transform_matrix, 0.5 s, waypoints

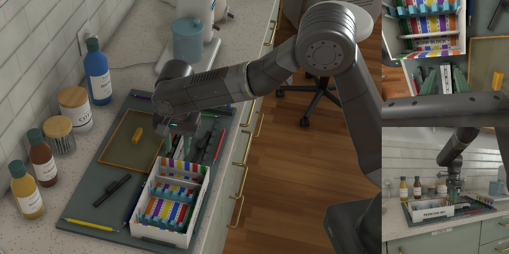R 527 -297 66, -1 0 -100, 89 -45 -1, 36. Base. Camera 664 570 1007, -14 -70 -70, -98 19 0
matrix: 0.446 0.895 -0.005 0.527 0.895 -0.446 0.003 -0.297 0.000 -0.006 -1.000 0.066; gripper: 0.036
base: 0.000 0.000 0.000

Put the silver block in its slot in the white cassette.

matrix: 0.439 0.899 0.004 0.527 0.899 -0.439 0.001 -0.298 0.003 0.003 -1.000 0.040
